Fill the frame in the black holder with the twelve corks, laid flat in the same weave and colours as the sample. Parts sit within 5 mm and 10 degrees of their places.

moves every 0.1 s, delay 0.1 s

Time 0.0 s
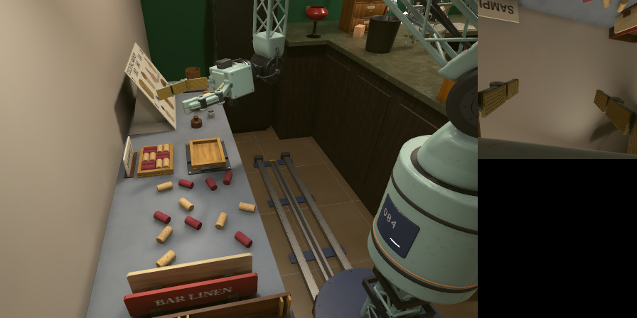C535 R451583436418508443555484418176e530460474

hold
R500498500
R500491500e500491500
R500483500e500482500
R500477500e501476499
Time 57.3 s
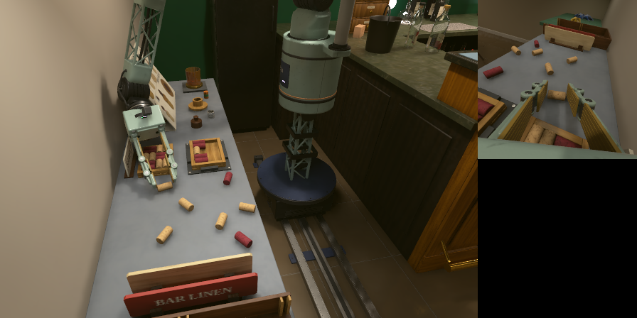C535 R437645431537553424410499456045e451496527

hold
hold
R500500500500500500493
R500500500500500500504
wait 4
R500489500500503500500
R500477499500507500500
R503469500501514500500
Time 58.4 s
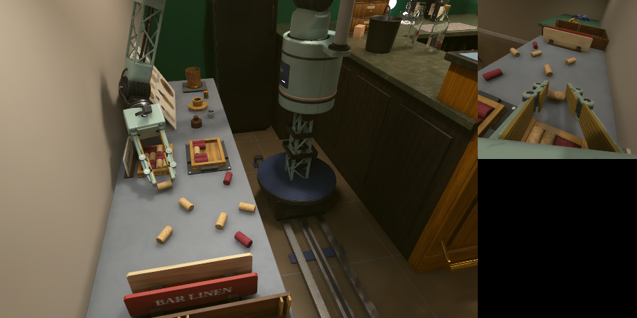C535 R437641431533552422408499461045e452491528

R505468501501520500500
R509472504501521500500
R511478507501521500500
R514485508501521500500
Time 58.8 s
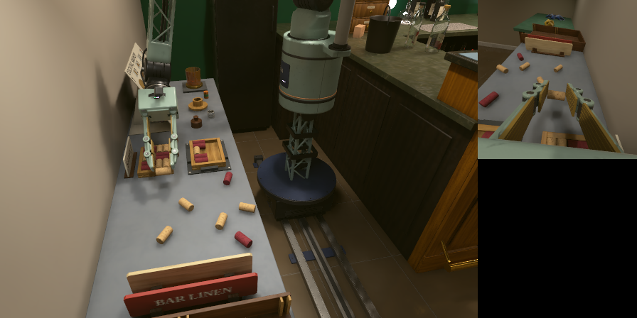C535 R441628433507553416400500491045e463471526

R516490510500520500500
R517494511500521500500
R517497511500521500500
R519499512501522500500
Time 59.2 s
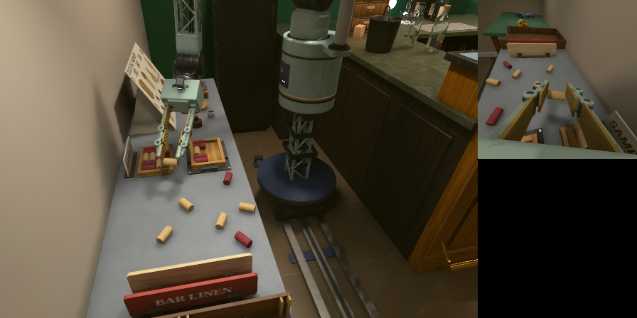C535 R448625438482553417402501522045e474463519

R519501514501523500500
R520500515501524501500
R522501516501525501500
R524501517501525502500
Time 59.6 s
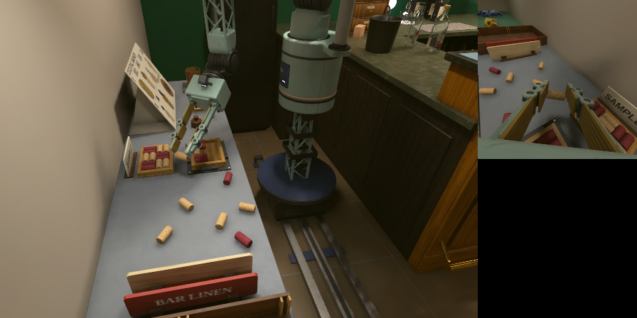C535 R455625444460554426412502548045e486461509

R525501518501526502500
R525501519501527502500
R527503521502527502500
R528505522502527502500
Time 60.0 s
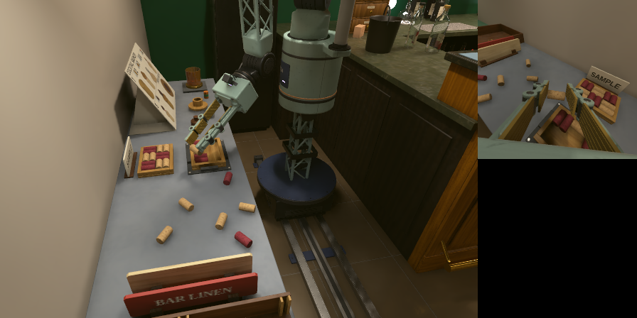C535 R467625455435555447437502578045e516462488

R528509522502527502500
R528515521502528501500
R524521517502526501500
R516525510502521501500
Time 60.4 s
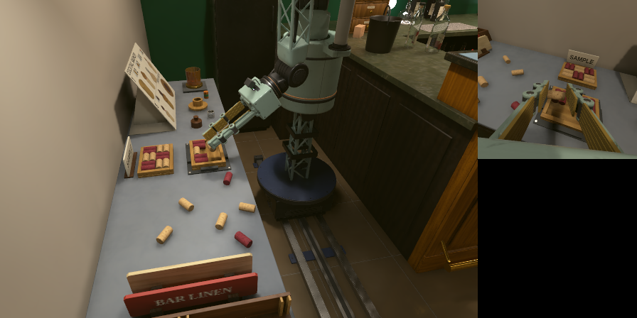C535 R478631465420554474470501595045e543467475

R508525503501513500500
R503521500500506499500
R502515499
R501512498
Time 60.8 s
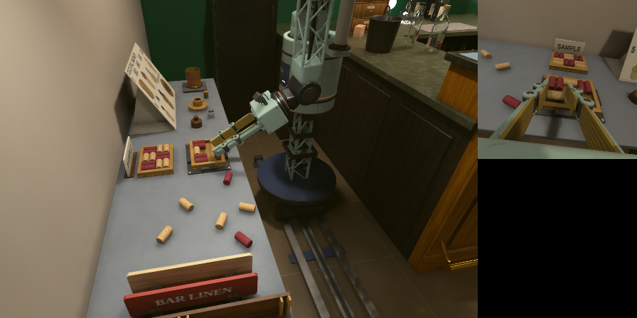C535 R480639466417554485482500598045e549475470

R501508497
R501505498500500500500
R501503500500500500510
R500502500500500500507
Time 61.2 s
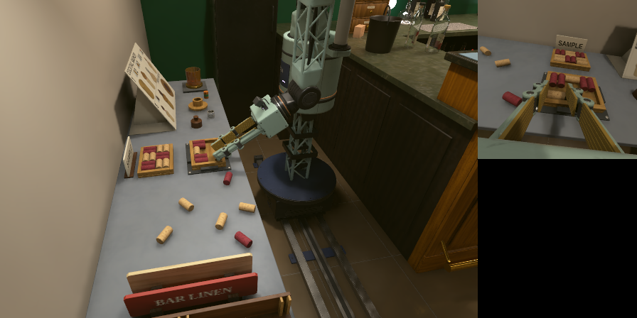C535 R481642465417554485482500598045e549479469

hold
hold
hold
hold
hold
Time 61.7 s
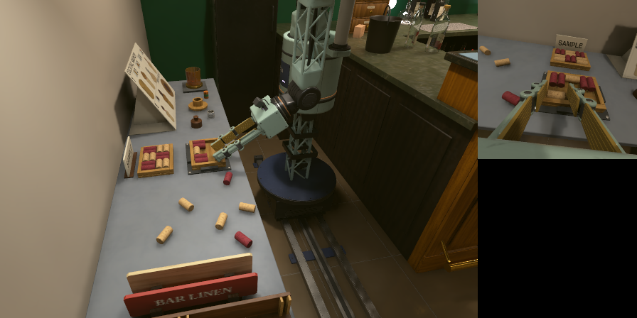C535 R481642465417554485482500598052e549479469

hold
R500489499
R501479495500501500508
R502477480500504500500
R503482462500506500500
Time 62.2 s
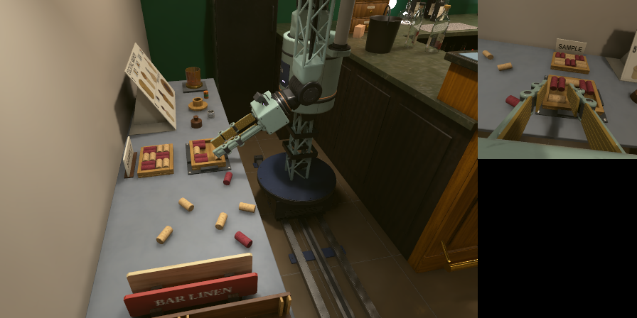C535 R481635461417554486484500599054e551472471

R504489448500508500500
R505494441500509501500
R505499438500509501500
R505500438500508501500
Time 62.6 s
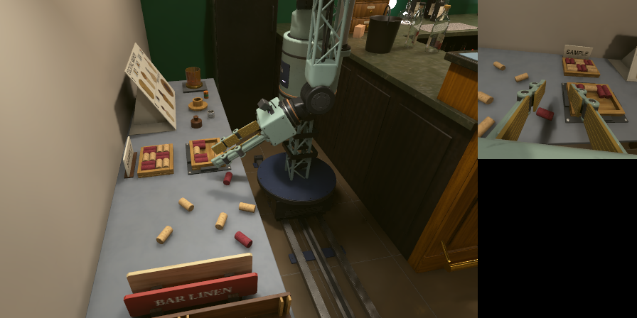C535 R483633440416554497496499600060e557471470

R505500439499508501500
R505500439498508501500
R504501440498507501500
R503502443498505501500
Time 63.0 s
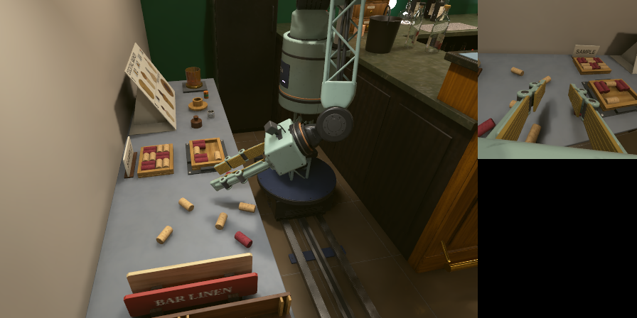C535 R486633410417554512513498599060e563487463

R502505451498504501500
R501508461498502502500
R500511474498500502500
R499512486499499502500
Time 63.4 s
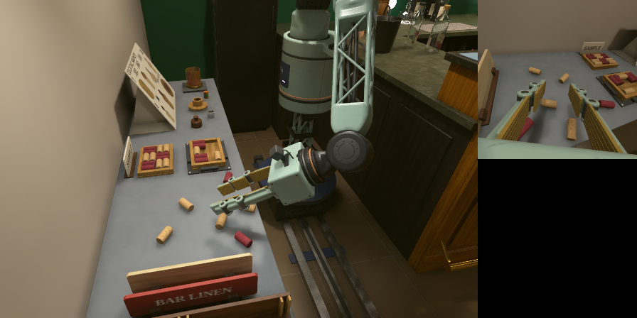C535 R487636393418554519521498598060e564505458

R498508495
R499503499
hold
R500500500499499501500
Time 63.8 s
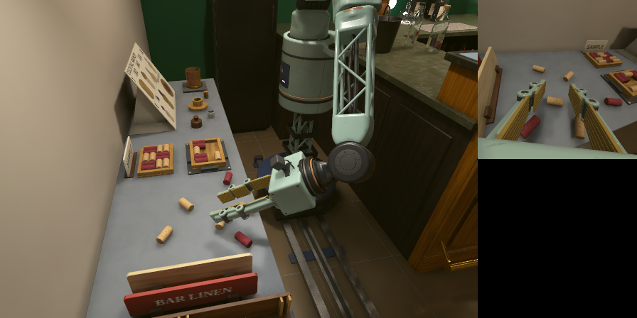C535 R487638391417553518520499598060e565507458

hold
R499502500
R499510500500502500500
R500518500500504500500
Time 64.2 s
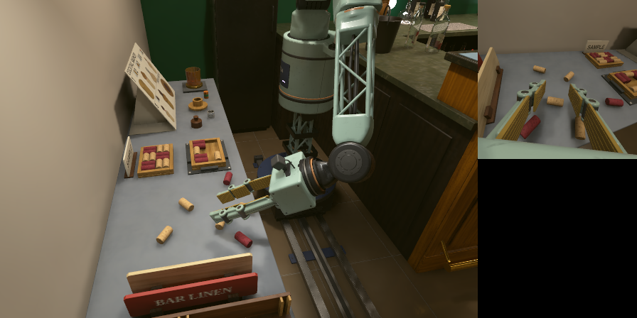C535 R487638391417553517521500598060e565508457

R500519500500503500500
R500514500
R499507500
hold
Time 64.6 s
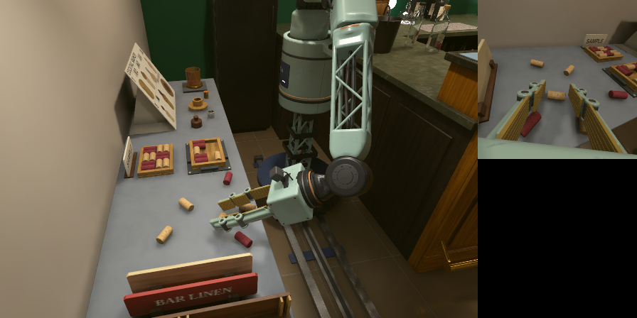C535 R487646391418553521524500597060e564517456

hold
R501500500500500500479
hold
R500500500
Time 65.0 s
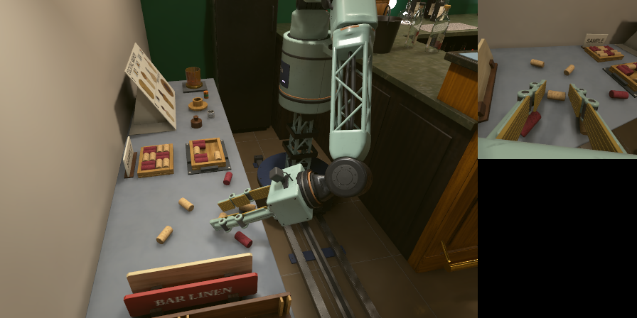C535 R487646391418553521524500597054e564516456

hold
hold
hold
R500490501500499500493
R500478503500498500504
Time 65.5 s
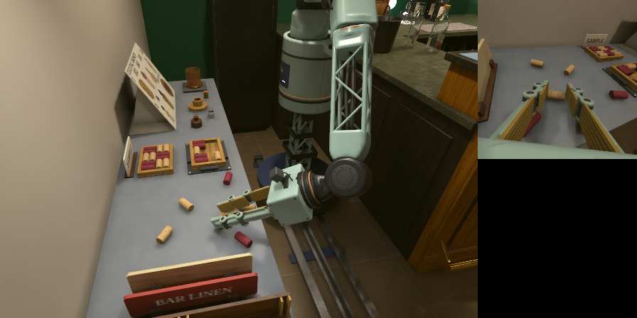C535 R487646391418553521524500597045e564517456

R498468514500496499500
R496467527500495499500
R493475540500494499500
R492486548501495499500
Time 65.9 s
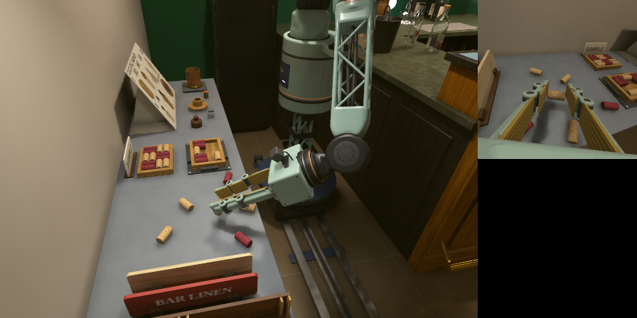C535 R486633400416552512515501599045e564491462

R490494555502494499500
R490498559502494499500
R490499561502493499500
R489500561502493499500
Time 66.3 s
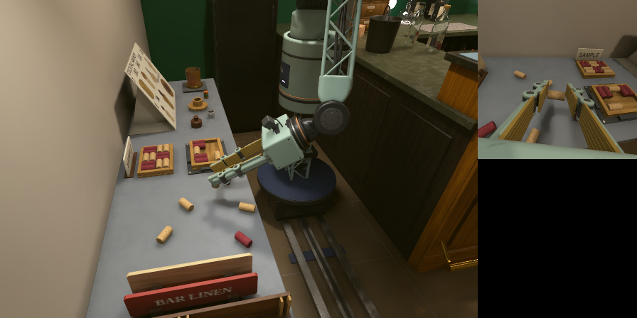C535 R482630424415553500501502600045e559474469

R488500562502493499500
R488501562502494499500
R489504557501495500500
R491508550501495500500
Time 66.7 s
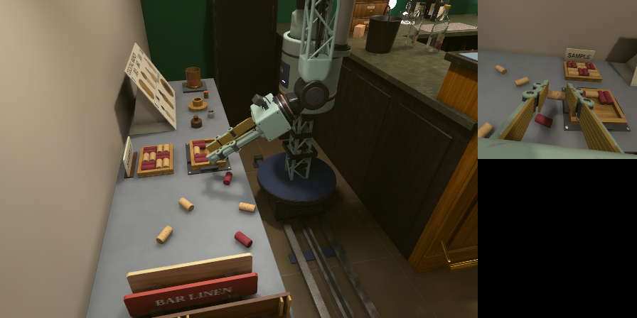C535 R478630450417555489487501599045e549467474

R493513536502497501500
R495518521501499501500
R497519509501500501500
R499517503
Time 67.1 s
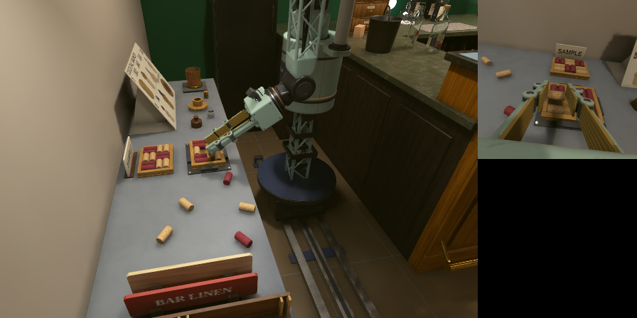C535 R475636464417554485482500598045e543474472

R501513500
R500511498
R500507498500500499500
R500504499500500499510
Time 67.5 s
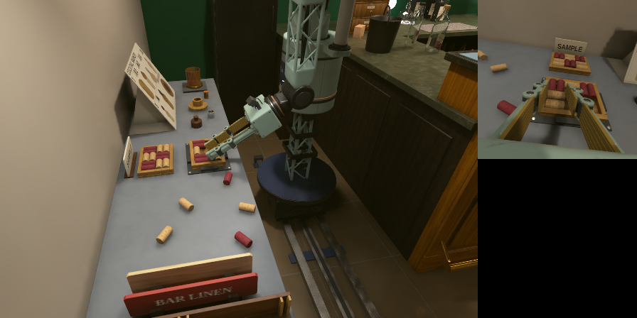C535 R475641464417554485482500598045e543478470

R500502500500500499508
hold
hold
hold
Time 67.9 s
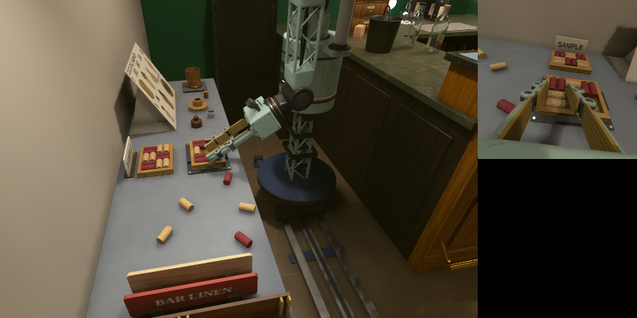C535 R475643464417555485482500598053e543479470

hold
R500491500500499500500
R499481497500497500507
R496477484500494500500
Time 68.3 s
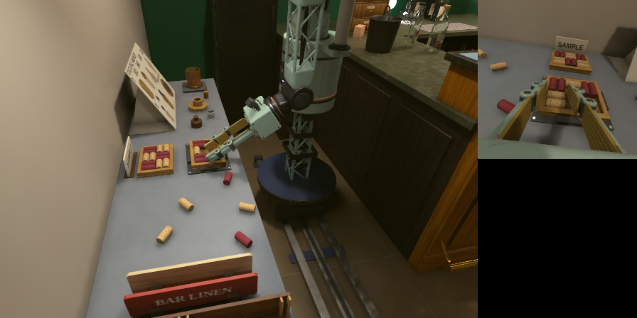C535 R475641464418555485482500598053e543477471

R491480467500490500500
R487488455500486501500
R484493447499483501500
R484499444499481500500
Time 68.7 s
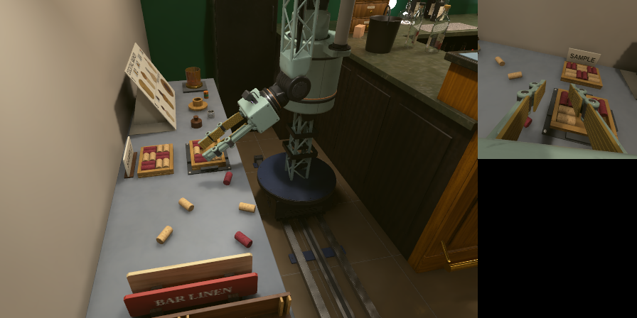C535 R471633449421554472466499594060e537469476

R484500444499479500500
R484501445498479500500
R485502449498481499500
R488505457498484499500
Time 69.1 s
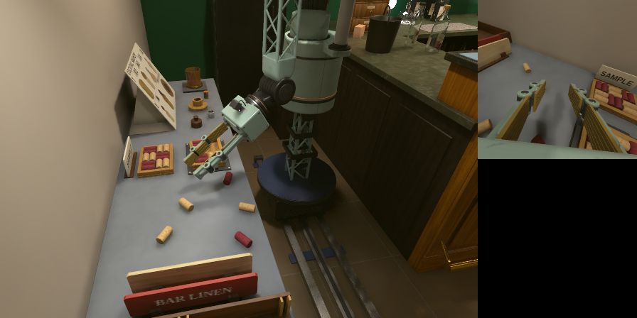C535 R464633424430554452443498582060e527471479

R490507466498487499500
R493511477498489499500
R496512488498492499500
R499508495
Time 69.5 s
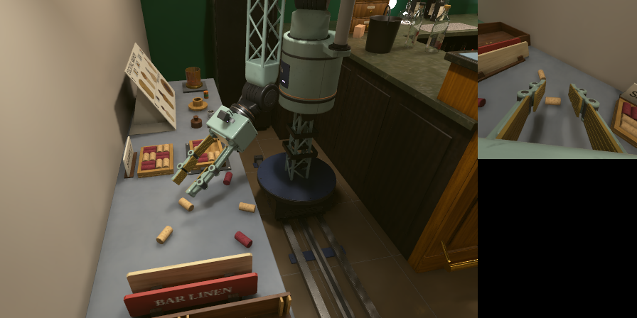C535 R460636412438553443432499573060e521474479

R500503498
hold
hold
hold
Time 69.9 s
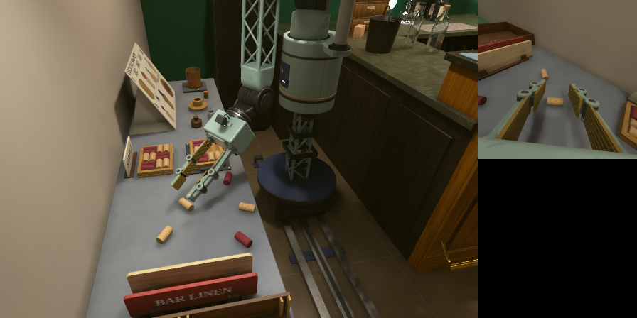C535 R460638410440553440429500571060e519477479

R499510500500499500500
R499519500500498500500
R500520500500498500500
R501513500
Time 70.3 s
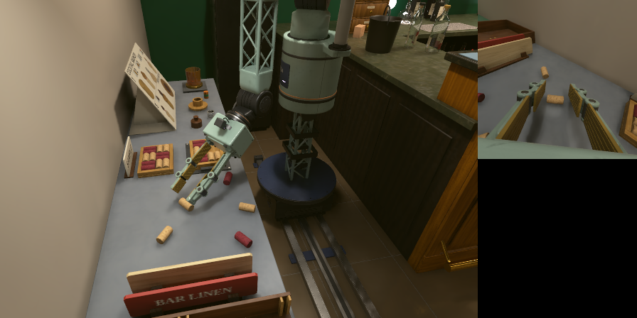C535 R460642410441553439428500570060e517480478

R501506500
R500503500
hold
R500500500500500500479
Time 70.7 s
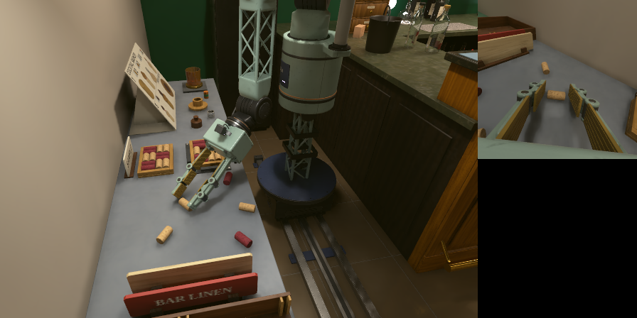C535 R460646410442553438427500569060e516484477

hold
hold
hold
hold
